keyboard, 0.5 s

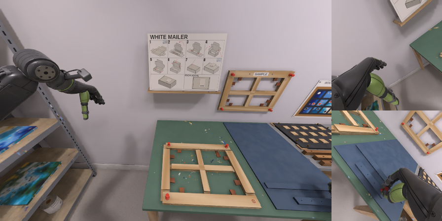R 688 533 180, 0 100 0, -30 1 95, 2, tips 15 37 124, 23 53 125, 7 55 125, -10 42 57, -22 41 52. L -308 251 406, 0 100 1, -5 1 -100, 96, tips 15 12 123, 21 -106 124, 4 -106 125, -13 -107 122, -28 -104 102. Base. Camera 589, 0 54 84, 100 0 0

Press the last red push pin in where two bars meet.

R> a76 r17 w1 i1 x2 little 0 1 -1
